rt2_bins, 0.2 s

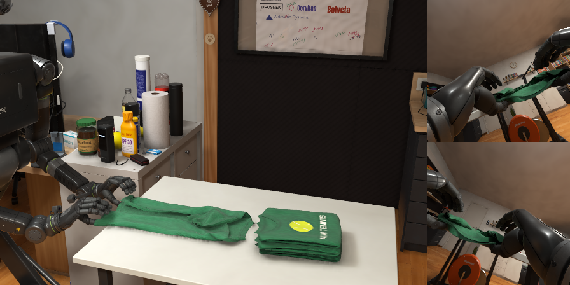R 417 -33 818, 89 34 -29, 31 0 95, 42, tips 15 19 124, 21 75 126, 4 76 125, -13 76 122, -28 78 109. L 416 99 817, 89 -35 -29, -31 0 -95, 42, tips 15 -18 124, 21 -75 125, 4 -75 125, -12 -76 122, -28 -78 109. Base. Camera 1183 -1232 1531, -30 90 -32, 95 32 0

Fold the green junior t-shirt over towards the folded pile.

0 127 128 127 128 128 128 152 128 130 128 128 126 128 128 126 128 128 127 128 128 126 128 127 128 127 128 128 128 150 128 126 128 128 130 128 128 130 128 128 130 128 128 130 128 128 128 128
